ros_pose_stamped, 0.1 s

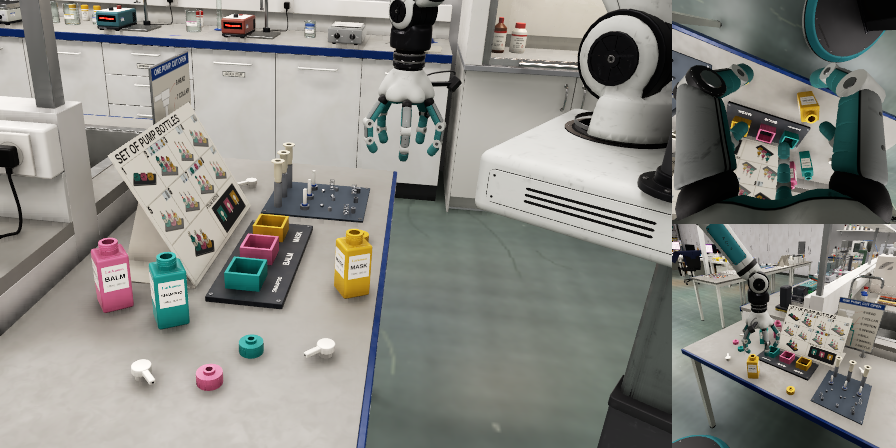R 479 -105 270, 0 0 -100, 0 100 0, 105, tips 0 -65 147, 56 -18 147, 34 47 147, -34 47 147, -56 -18 147. Base. Camera -153 900 633, 56 -71 -42, -77 -63 4
pose: {position: {x: 0.4789, y: -0.1047, z: 0.2699}, orientation: {x: 0.000, y: -1.000, z: 0.001, w: 0.001}}
gripper: {position: 0.1053}
thumb: {thumb_x: 0.0000, thumb_y: -0.0654, thumb_z: 0.1470}
index: {index_x: 0.0560, index_y: -0.0183, index_z: 0.1470}
middle: {middle_x: 0.0345, middle_y: 0.0470, middle_z: 0.1470}
ring: {ring_x: -0.0345, ring_y: 0.0470, ring_z: 0.1470}
little: {little_x: -0.0560, little_y: -0.0183, little_z: 0.1470}
base: {forward: 0.0000, left: 0.0000, turn_left: 0.000}

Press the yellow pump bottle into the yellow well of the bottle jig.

pose: {position: {x: 0.4798, y: -0.0921, z: 0.2631}, orientation: {x: 0.000, y: -1.000, z: 0.001, w: 0.001}}
gripper: {position: 0.0864}
thumb: {thumb_x: 0.0000, thumb_y: -0.0564, thumb_z: 0.1470}
index: {index_x: 0.0450, index_y: -0.0143, index_z: 0.1470}
middle: {middle_x: 0.0275, middle_y: 0.0380, middle_z: 0.1470}
ring: {ring_x: -0.0275, ring_y: 0.0380, ring_z: 0.1470}
little: {little_x: -0.0450, little_y: -0.0143, little_z: 0.1470}
